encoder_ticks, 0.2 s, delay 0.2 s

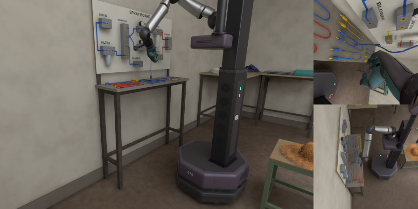R joints -29 60 30 92 -64 81 107, 402 231 941, -34 -47 -82, 88 -47 -9, 12, tips 17 27 107, 17 66 108, 6 43 74, -10 40 66, -21 39 59. Torso joints 812. Base. Camera -670 1207 996, 71 -66 -25, -67 -74 2
1716,2736,2384,3090,1317,2965,3261,12,17,27,107,17,66,108,6,43,74,-10,40,66,-21,39,59,812,0,0,2048

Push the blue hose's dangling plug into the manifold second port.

1636,2895,2317,2931,1182,3000,3097,12,17,28,107,18,67,108,6,43,74,-10,40,66,-21,39,59,812,0,0,2048
